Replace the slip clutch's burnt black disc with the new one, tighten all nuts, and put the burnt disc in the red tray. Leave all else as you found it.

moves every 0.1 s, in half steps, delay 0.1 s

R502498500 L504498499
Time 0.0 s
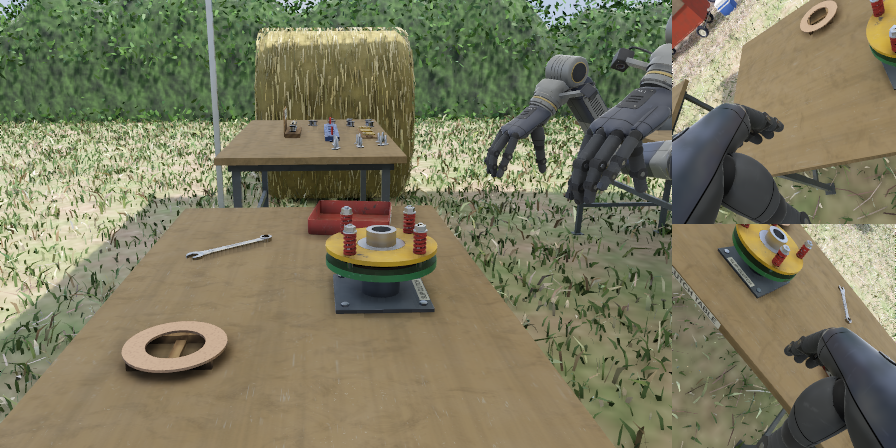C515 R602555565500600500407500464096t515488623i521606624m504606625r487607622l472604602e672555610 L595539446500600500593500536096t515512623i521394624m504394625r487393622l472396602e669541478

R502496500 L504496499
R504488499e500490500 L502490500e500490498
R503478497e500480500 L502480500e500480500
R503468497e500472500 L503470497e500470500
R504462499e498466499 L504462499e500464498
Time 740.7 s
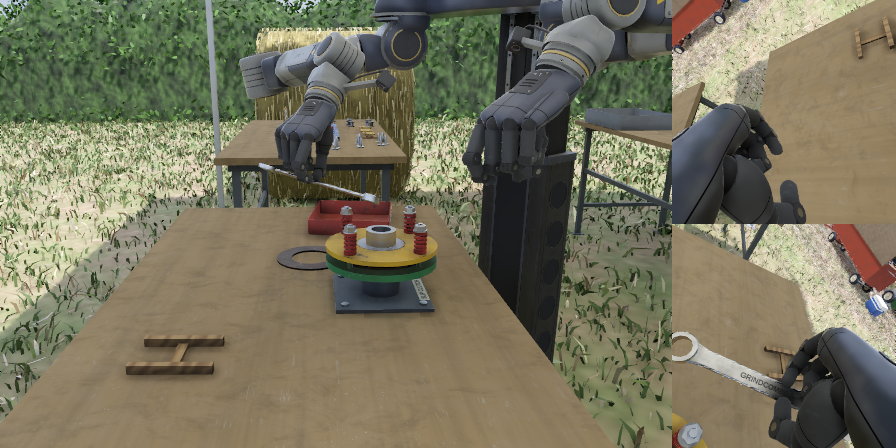C515 R491544479496600492454491412005t515532607i519558607m506545563r490543556l478542551e463504573 L552532419500600500589500547017t517476606i517431608m507456574r490460566l479461559e653481444

hold
hold
hold
hold
hold
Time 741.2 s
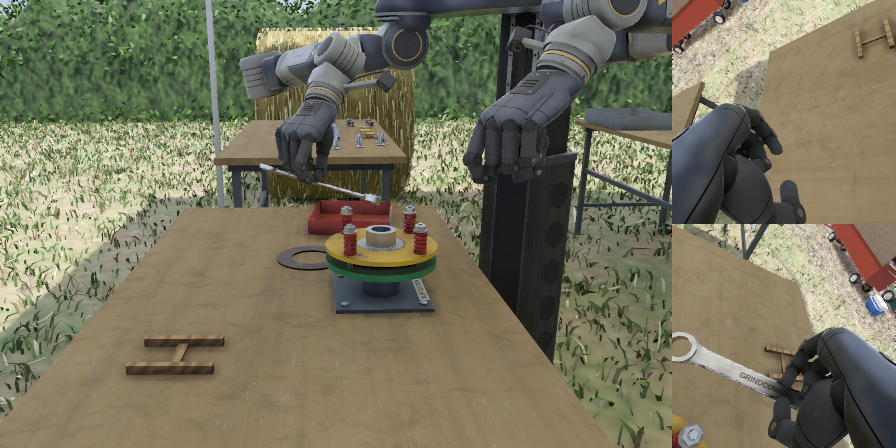C515 R491545479496600492454491412005t516532608i519558607m506545563r490543556l478542551e463504573 L551532419500600500589500546017t517476606i517431608m507456574r490460566l479461559e653481444

R481498513500494500500
R457498527500486500500
R439498537500480500500t501506495i500495498
R428498544500478498500e503494588
R425498545500476498500e508490583
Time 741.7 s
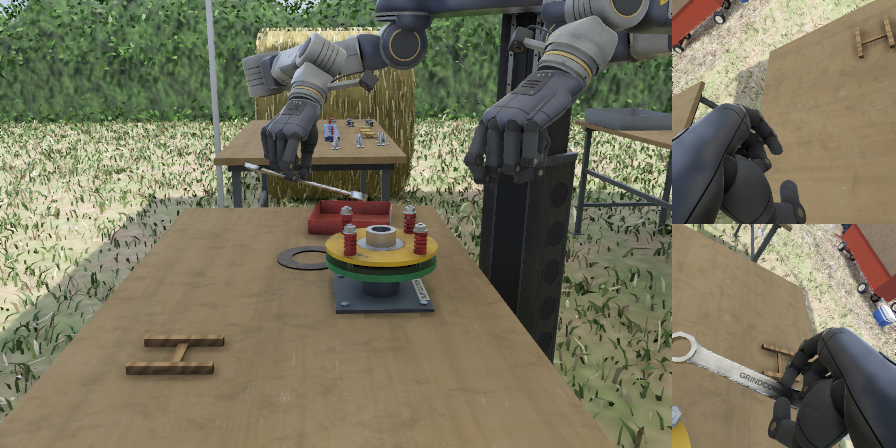C515 R483545483496600492463491408005t516532607i519558607m506545563r490543556l478542551e463504584 L552532419500600500589500547017t517476606i517431608m507456574r490460566l479461559e653481444

R426500545500474500500e511492571
R429504546500474500500e514498565
R432506551500474500500
R438512558500474502500
R446520565500472500500
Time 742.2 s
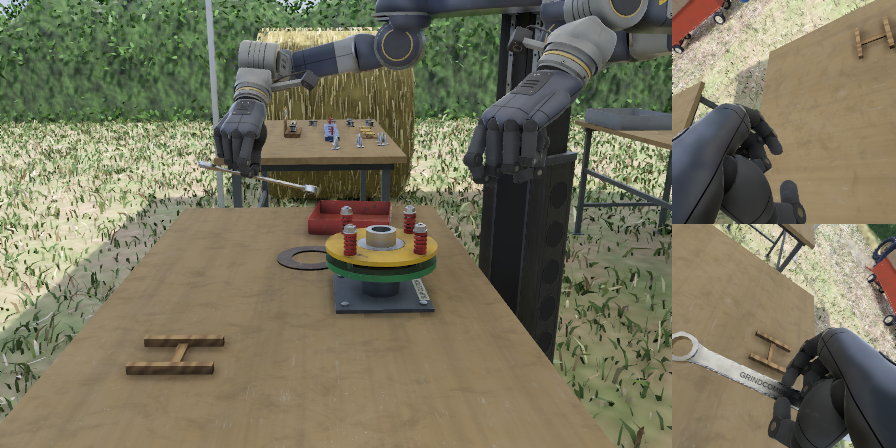C515 R463545496499600491485491401005t516532607i518558607m506545563r490543556l478542551e467504604 L552532419500600500589500547017t517476606i517431608m507456574r490460566l479461559e653482444

R455526569500472500500
R464530571500472502500
R472536573500474502500e524526531
R479538573500474500500t502507494i501496499e523522527
R479538575502474500500
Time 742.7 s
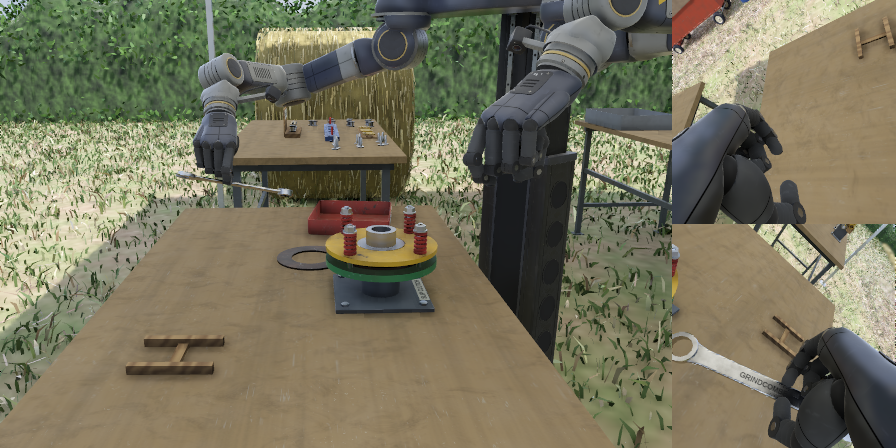C515 R451553515501600491510491401005t516532607i518558607m506545563r490543556l478542551e474512616 L552532419500600500589500546017t517476606i517431608m507456574r490460566l479461559e653482444

R479540575502474500500
R481540573500474500500
R481538573500474502500e513512511
R479538573500476502500e508504508
R479538573500476500500t501505496i501492496e505504503
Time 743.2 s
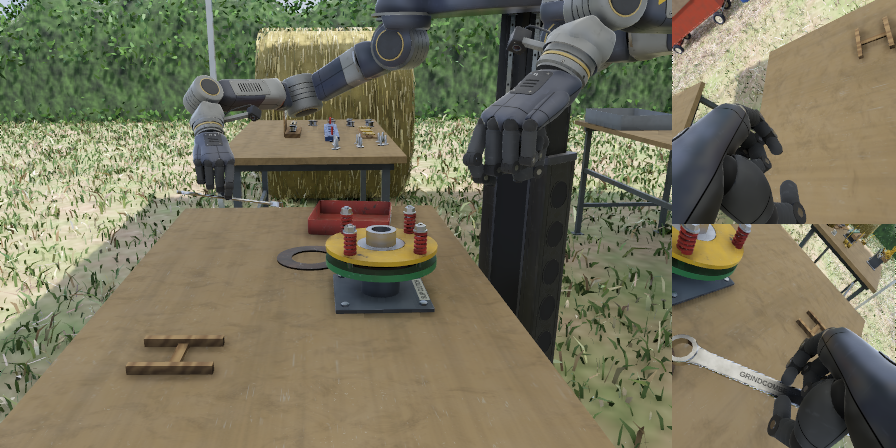C515 R445565535503600491534491407005t517533606i518561609m506545563r490543556l478542551e480519621 L552532419500600500589500546017t517476606i517431608m507456574r490460566l479461559e653481444

R481540575502474500500e502504500
R481540575502474500500e497500497
R480540571500476500500e494500493
R481542564500478502500e491500488
R487548548502482501500
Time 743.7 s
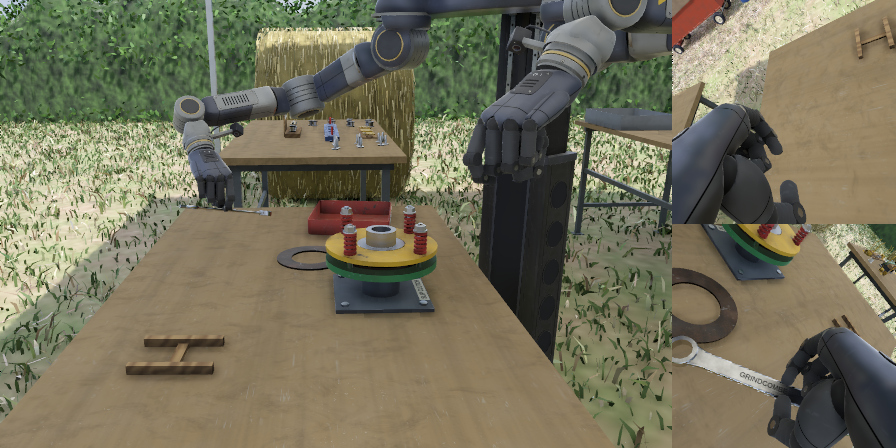C515 R439576555505600492555490417005t517533606i518561609m506545563r490543556l478542551e481520622 L552532419500600500589500546017t517476606i517431608m507456574r490460566l479461559e653482444

R493554532502488500500
R498552517
R499542506500498502500
R502522500
R502504500
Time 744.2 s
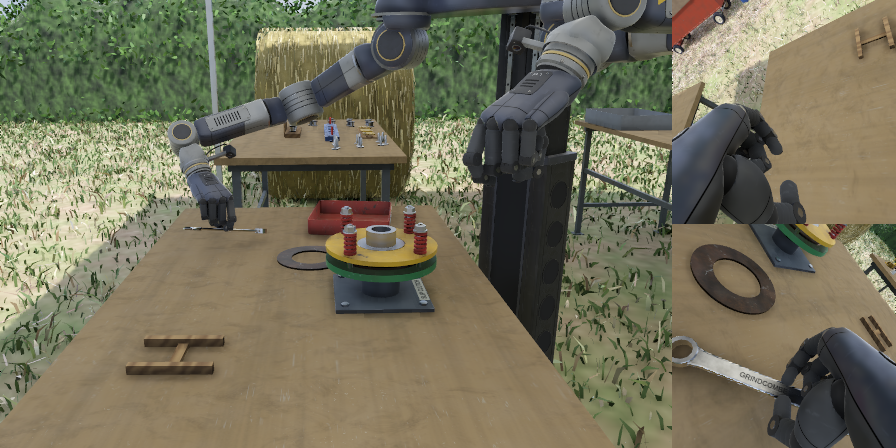C515 R437590563506600493563491423005t517533606i518561609m506545563r490543556l478542551e480523617 L551532419500600500589500547017t517476606i517431608m507456574r490460566l479461559e653481444

hold
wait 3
R502496500
R501496498
hold
hold
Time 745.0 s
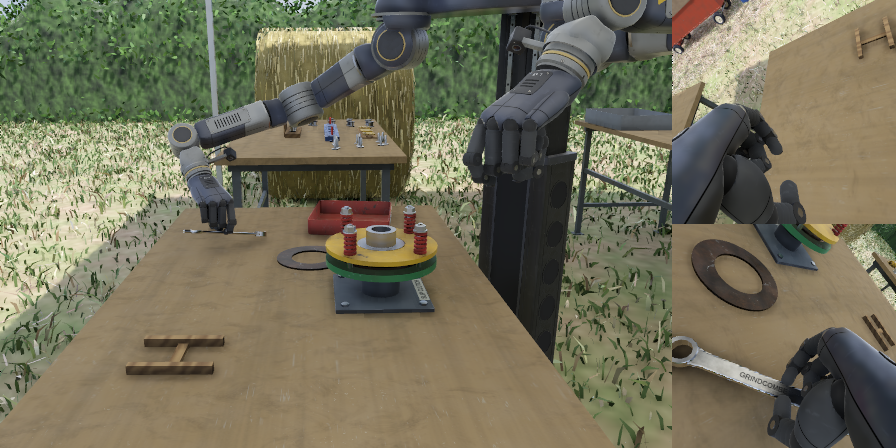C515 R437591563505600493563491423005t517533606i518561609m506545563r490543556l478542551e480524617 L552532419500600500589500546017t517476606i517431608m507456574r490460566l479461559e653481444

R502498501
R502500501t500504497
R503514503500502500500
R503528503500504500500
R503532503500504500500
R501530504500504500500e498506490
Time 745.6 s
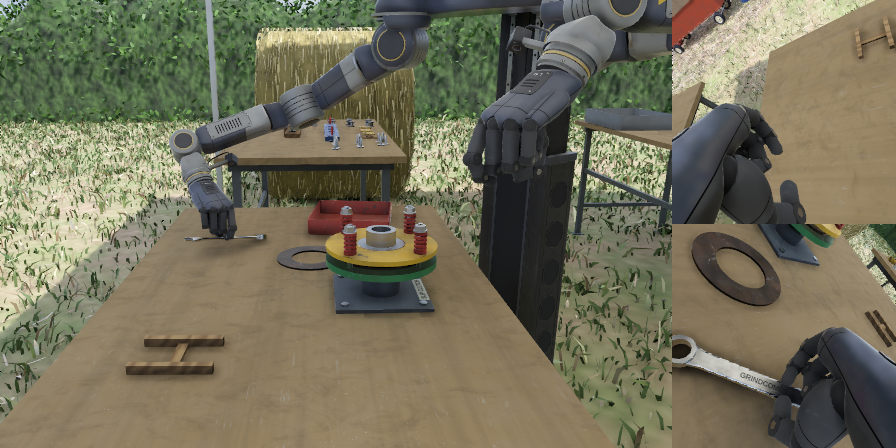C515 R437595563505600493561491422005t516533606i518561609m506545563r490543556l478542551e481525616 L552532419500600500589500547017t517476606i517431608m507456574r490460566l479461559e653481444

R500526502
R502520501
R502512501
hold
Ri501491495
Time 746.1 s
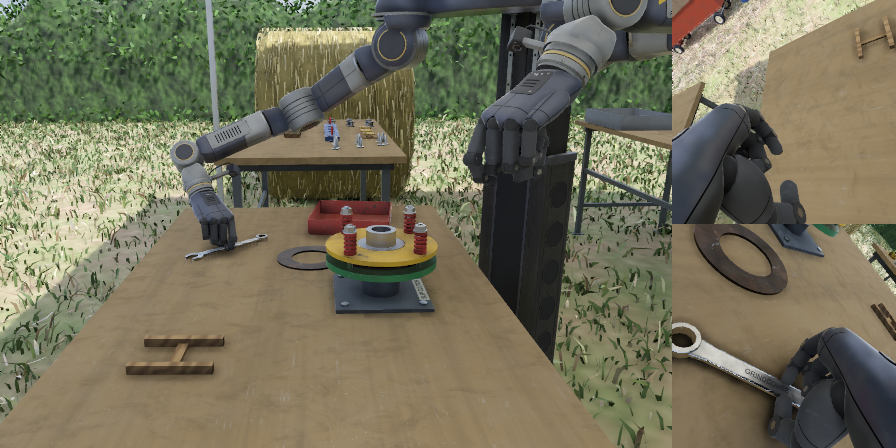C515 R437601563505600493560491421005t516534605i518561610m506545563r490543556l478542551e480527614 L552532419500600500589500547017t517476606i517431608m507456574r490460566l479461559e653481444

hold
Rt501503499i501493496
Rt501501500i501497499
Rt500499500i500501500
Rt500497500i500502500
Rt500496501i500503500
Rt500495500i500504500
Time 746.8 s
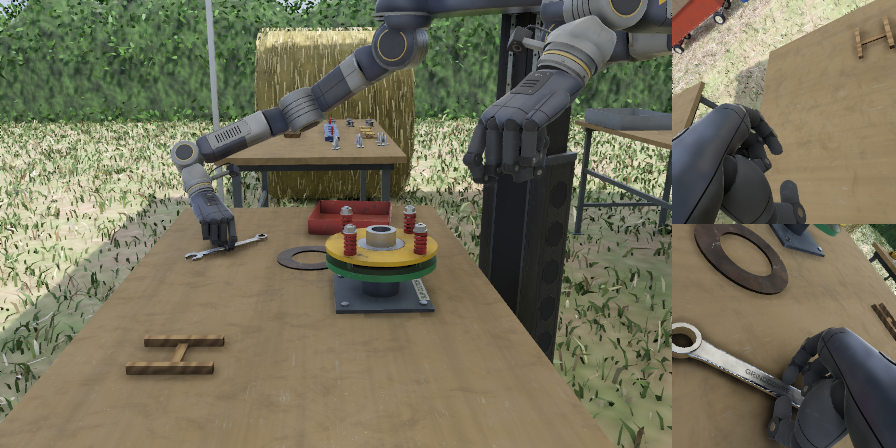C515 R437601564505600493560491421008t516532605i518563609m506545563r490543556l478542551e480527614 L552532419500600500589500547017t517476606i517431608m507456574r490460566l479461559e653481444

Rt500496501i499507499m500499505r500498504l501498502
Rm500498507r500499503l500499503
Rt501499501i500502499m500498508r500498506l501498506
Ri500499499m500500506r500499504l500499504
R502496501t501499500r500500504l500500502
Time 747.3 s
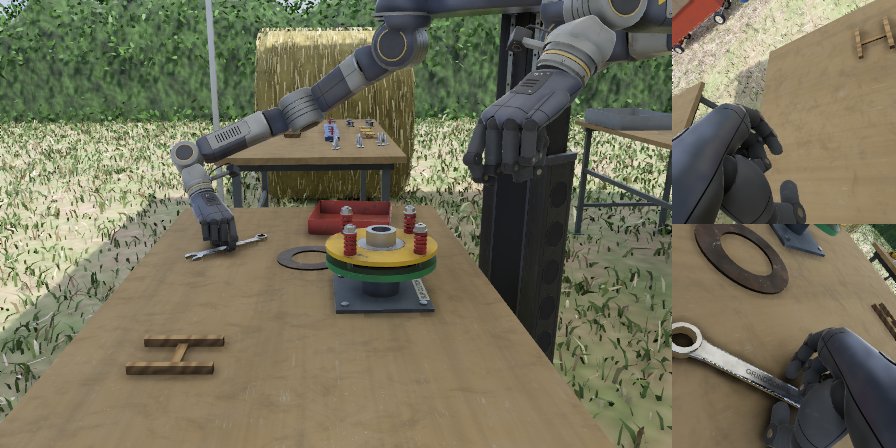C515 R437601564505600493560491421014t517527606i517569608m506543571r490541561l479540556e480527614 L552532419500600500589500547017t517476606i517431608m507456574r490460566l479461559e653481444

R502480501i500499500m500500502r500500502l500500502
R500462502i500499500m500500501r500500502
R500444500r500500502
R502434500r500500502l500500501e497474523
R502436501r500499501e497472521
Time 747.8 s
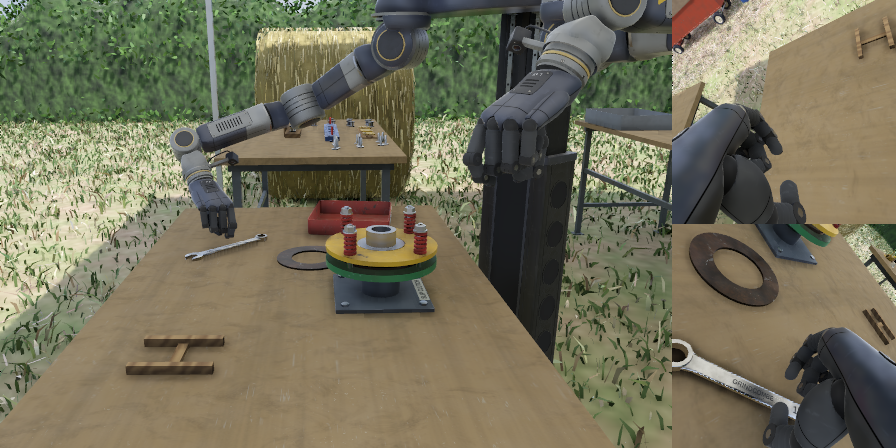C515 R437592563505600493560491421014t517526606i517568608m506544574r490541565l478539558e481525617 L552532419500600500589500546017t517476606i517431608m507456574r490460566l479461559e653481444

R502446501r500499501l501500501e499478515
R502468501
hold
hold
hold
hold
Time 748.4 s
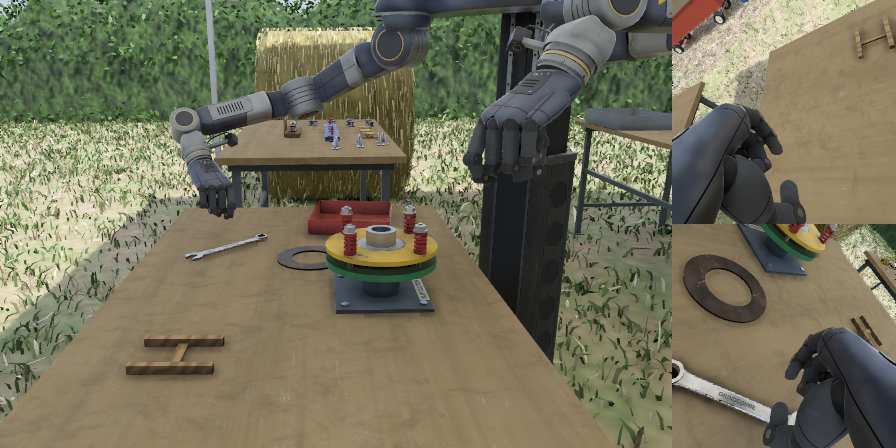C515 R437583564505600493560491421014t517526606i517568608m506544574r490540566l479539559e481520621 L552532419500600500589500547017t517476606i517431608m507456574r490460566l479461559e653481444

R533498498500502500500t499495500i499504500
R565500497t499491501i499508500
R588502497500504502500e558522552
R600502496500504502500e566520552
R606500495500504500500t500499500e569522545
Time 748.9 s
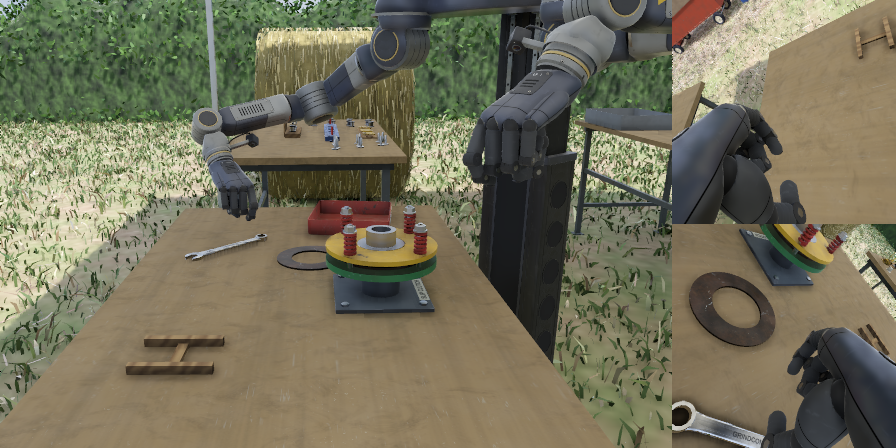C515 R452583563504600494558492419026t516518607i516575608m506544574r490540566l479539559e489524628 L552532419500600500589500546017t517476606i517431608m507456574r490460566l479461559e653481444

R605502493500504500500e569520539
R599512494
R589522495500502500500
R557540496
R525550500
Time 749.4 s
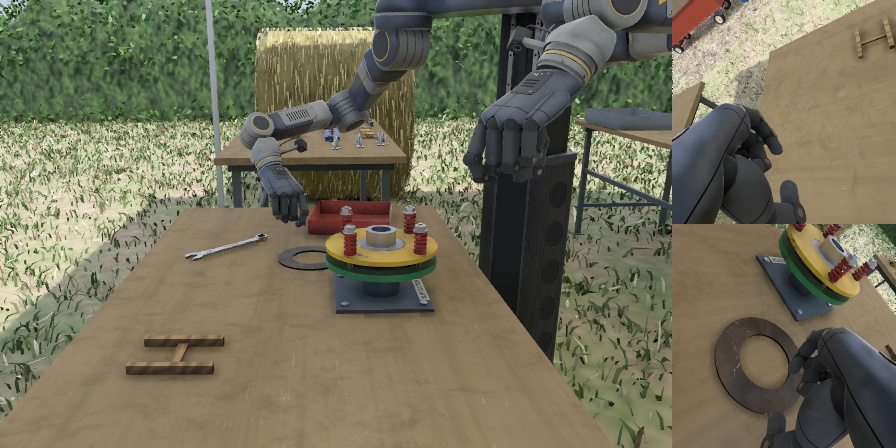C515 R478587561503600494556493417027t517518607i516576608m506544574r490540566l479539559e509530638 L552532419500600500589500546017t517476606i517431608m507456574r490460566l479461559e653481444

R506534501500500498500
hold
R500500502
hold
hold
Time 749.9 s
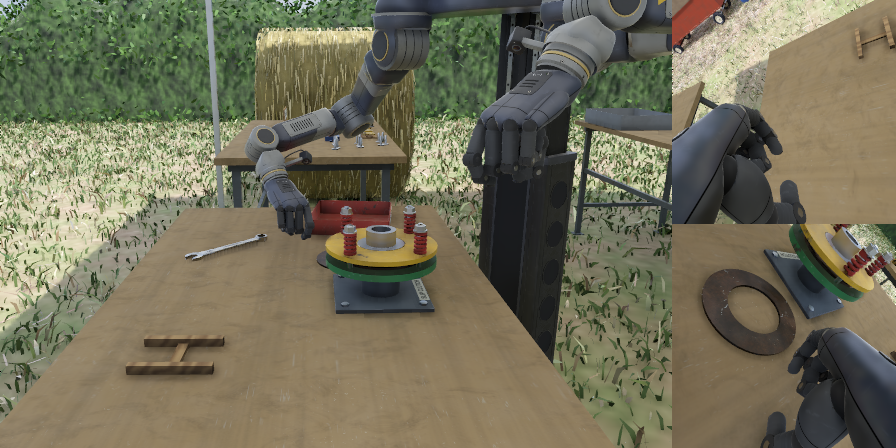C515 R479593561504600494556493417027t517518607i516576608m506544574r490540566l479539559e512533637 L551532419500600500589500547017t517476606i517431608m507456574r490460566l479461559e653481444

hold
R526500496500492500500
R551500490500484500500e503496505
R567498486500478500500e503494505
R571498487500476500500e494486508
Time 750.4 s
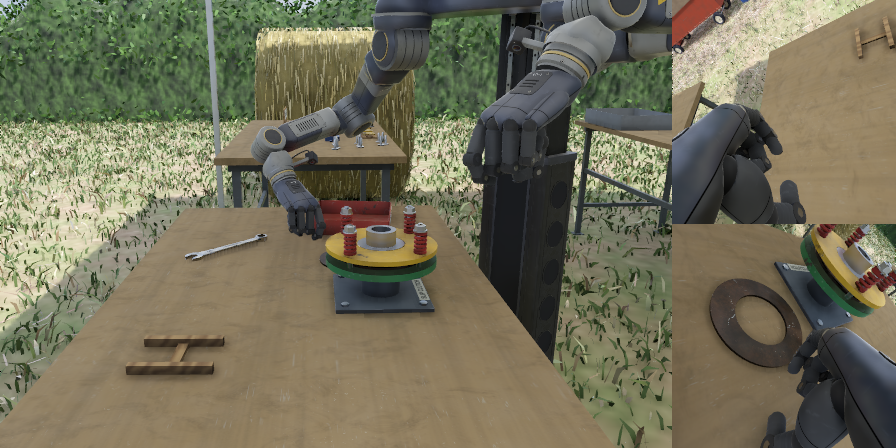C515 R486593559504600494562493422027t517518607i516576608m506544574r490540566l479539559e512533638 L552532419500600500589500546017t517476606i517431608m507456574r490460566l479461559e653482444

R565500488500478500500e482476509
R553500491500482500500e484482504
R532498496500490500500
hold
hold
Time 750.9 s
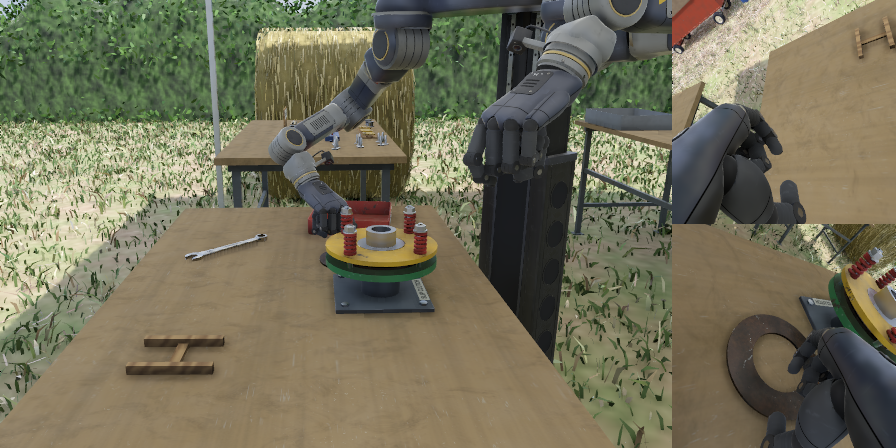C515 R500593556505600495574493433027t517518607i516576608m506544574r490540566l479539559e510529639 L552532419500600500589500547017t517476606i517431608m507456574r490460566l479461559e653481444

R500500502
hold
hold
hold
R500502500
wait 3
R500514502
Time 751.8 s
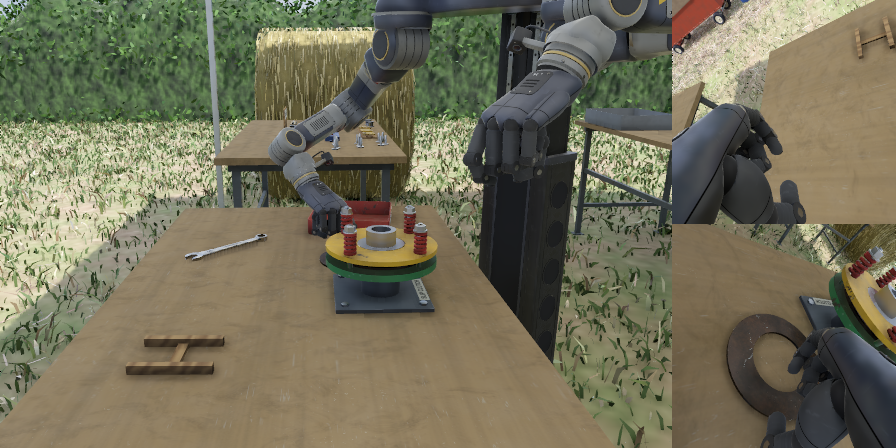C515 R500593556505600495574493433027t517518607i516576608m506544574r490540566l479539559e510529639 L552532419500600500589500547017t517476606i517431608m507456574r490460566l479461559e653481444

R500528500
R500528500
R500524500
R500520500
R500514502
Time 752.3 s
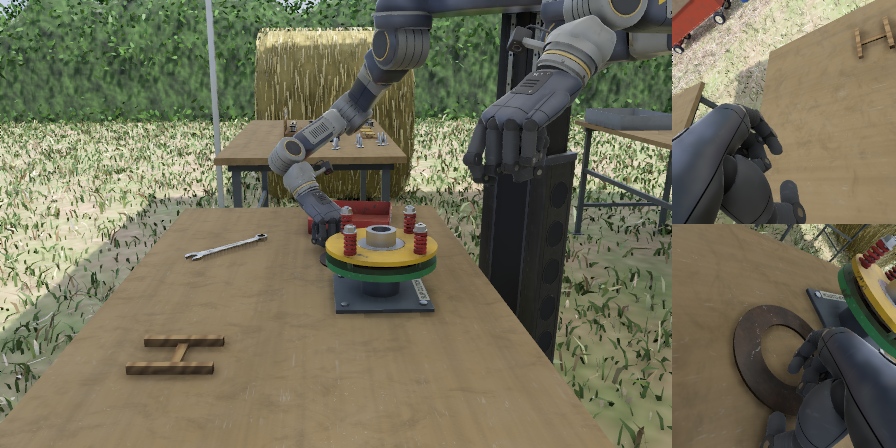C515 R499599556505600495574493433027t517518607i516576608m506544574r490540566l479539559e511531638 L552532419500600500589500547017t517476606i517431608m507456574r490460566l479461559e653481444

R500508502
hold
hold
hold
Rt500505500i500495500
hold
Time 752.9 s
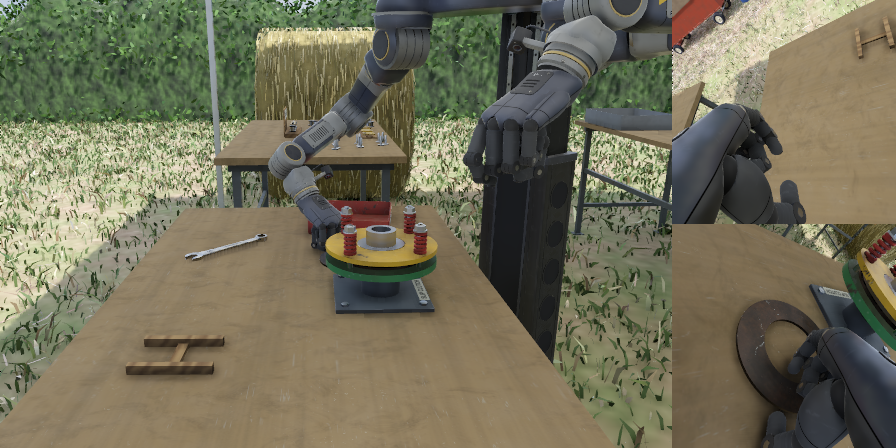C515 R499601556505600495574493433027t517518607i516576608m506544574r490540566l479539559e511532637 L552532419500600500589500546017t517476606i517431608m507456574r490460566l479461559e653481444

Rt500505500i501495500
Ri501495500
Ri501495500
Rt500498500i500495500
Rt500496500i500495500
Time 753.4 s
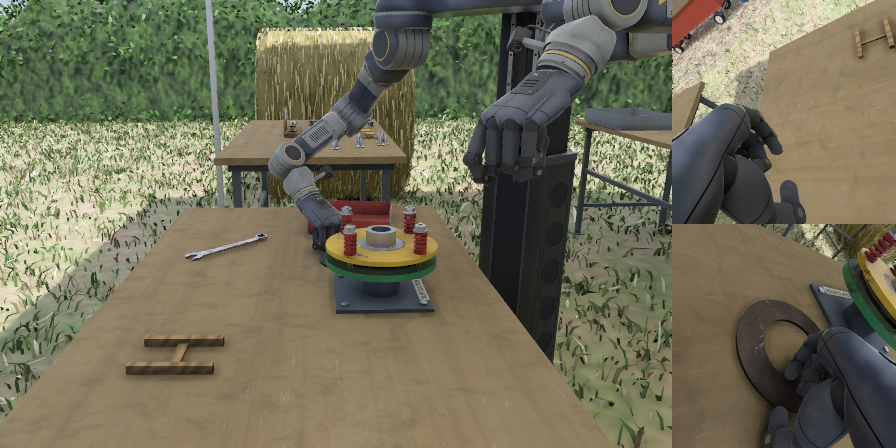C515 R499601556505600495574493433018t516523606i518567608m506544574r490540566l479539559e511532637 L552532419500600500589500547017t517476606i517431608m507456574r490460566l479461559e653481444

Ri501495500
Ri501495500
Ri500497500
Rt500503500i500497498r500500499
Rt501508499i501494496m500500497r500500497l500500497
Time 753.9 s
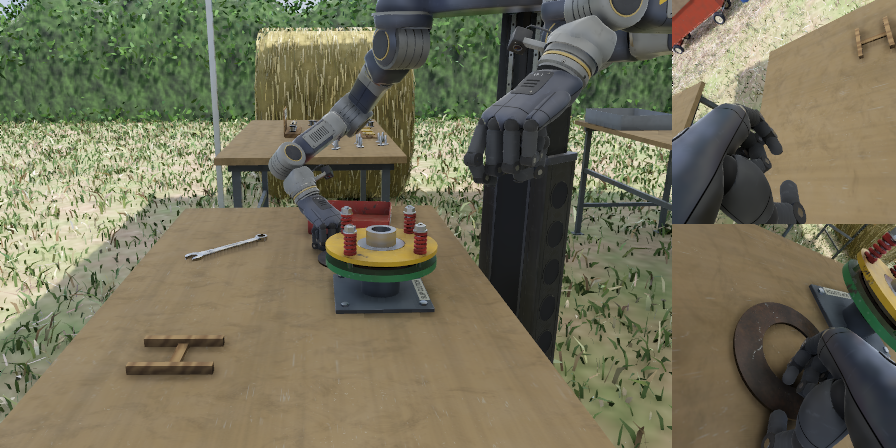C515 R499601556505600495574493433018t516519606i518561608m506544574r490540566l479539559e511532637 L552532419500600500589500547017t517476606i517431608m507456574r490460566l479461559e653481444

Rt501511497i502490494
Rt500509497m500500497r500500497
R502498501t499507497i503487493m500500497r500500497l501500498
R502490501m500500497r500500497l501501498
R502482501m500500497r500500497l500501498
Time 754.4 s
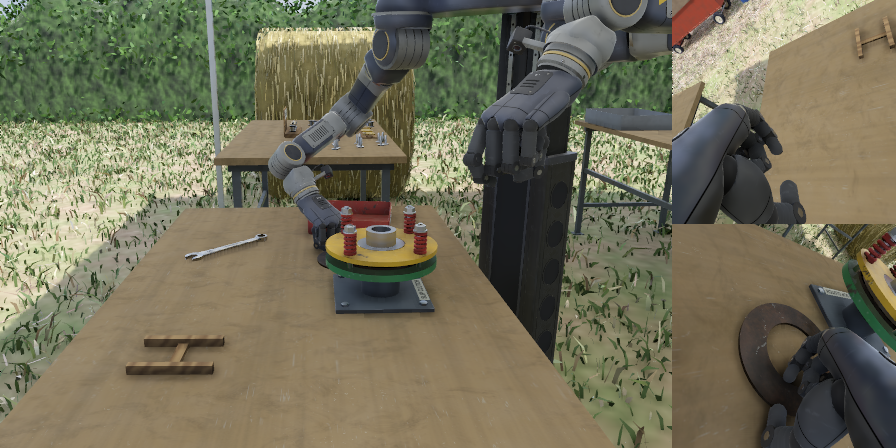C515 R499601556505600496574493433015t518524607i518565609m506544569r490540562l479540556e511532637 L552532419500600500589500547017t517476606i517431608m507456574r490460566l479461559e653481444

R500480502
R500480502m500500497r500501497l500500498
R502480501
R502484500m500500497l500501498
Rt498505496m500501498r499501498
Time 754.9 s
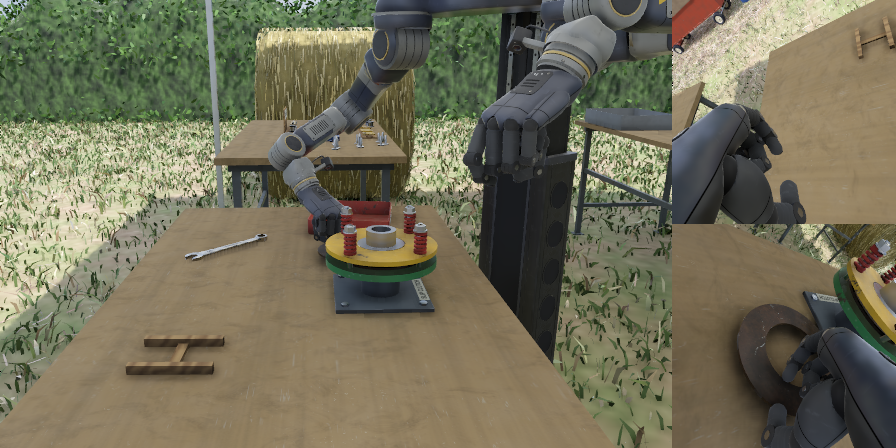C515 R499596556505600495574493433015t518525607i519565609m507544565r491541558l479540553e511530638 L552532419500600500589500546017t517476606i517431608m507456574r490460566l479461559e653481444

hold
hold
R481482513m500501499r500502499l500500499
R461464524
R455450525
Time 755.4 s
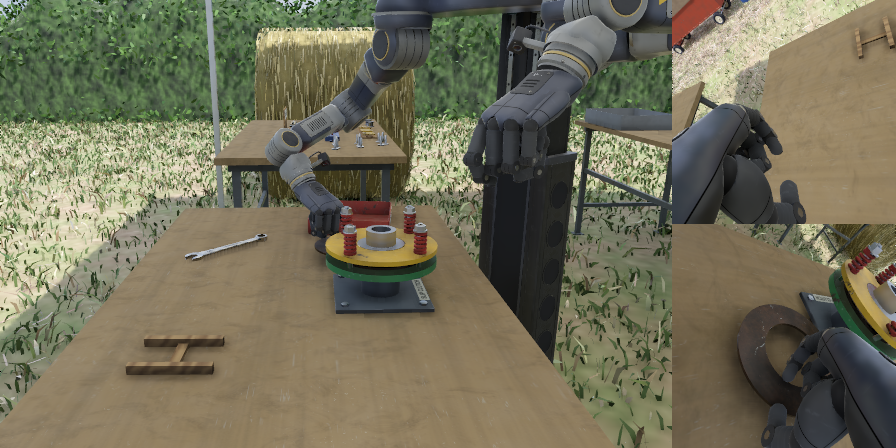C515 R496592558505600495574493433016t518525607i519565609m506545563r490542556l478542551e510529639 L552532419500600500589500547017t517476606i517431608m507456574r490460566l479461559e653481444

R457440525
R464430521e478464512
R471426517e478462512
R479432513e483468508
R484444510
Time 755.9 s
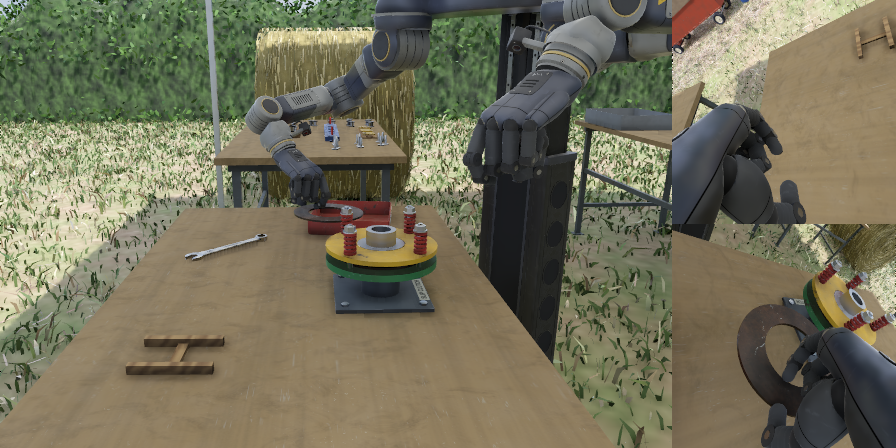C515 R486575563505600495574493433016t518525607i519565609m506546563r490543556l478542551e505521642 L552532419500600500589500546017t517476606i517431608m507456574r490460566l479461559e653482444

R491468506
hold
hold
hold
B499500496
B497501485
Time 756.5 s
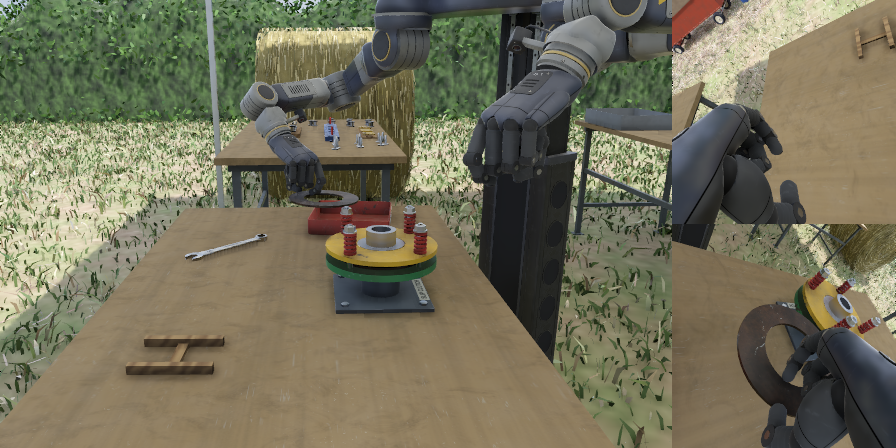C515 R484569564505600495574493433016t518525607i519565609m506546563r490543556l478542551e504517643 L552532419500600500589500547017t517476606i517431608m507456574r490460566l479461559e653482444

B494503469
B492504454
B489505443
B488505436
B487505433
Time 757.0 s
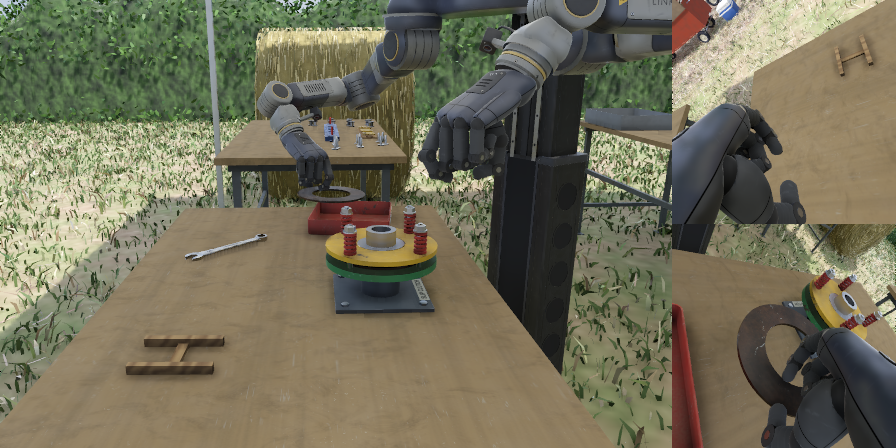C515 R490569578504600495564493424016t518525607i519565609m506546563r490543556l478542551e521517654 L538532426500600500594500534017t517476606i517431608m507456574r490460566l479461559e642482437

B488505434
B489505439
Rt497505496 B491505447
B492504460
B495502475
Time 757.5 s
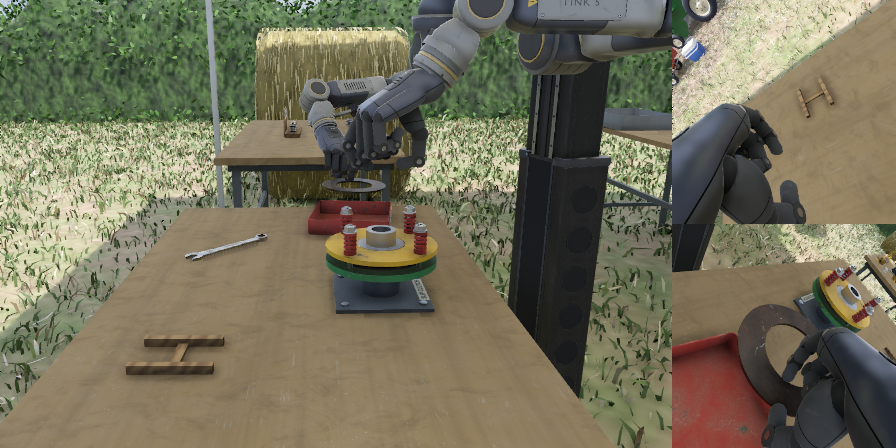C515 R506569602503600494544493410016t518525607i519565609m506546563r490543556l478542551e554517667 L516532442500600500599500511017t517476606i517431608m507456574r490460566l479461559e619481428

hold
hold
hold
hold
hold
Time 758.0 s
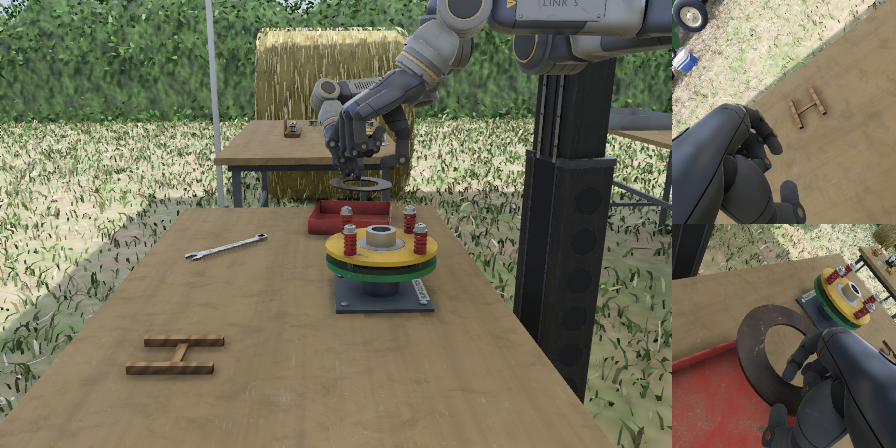C515 R510569605503600494540493409016t518525607i519565610m506546563r490543556l478542551e560517669 L512532445500600500600500506017t517476606i517431608m507456574r490460566l479461559e615481427

hold
hold
hold
R501500504500498500500
R495506522500492498500
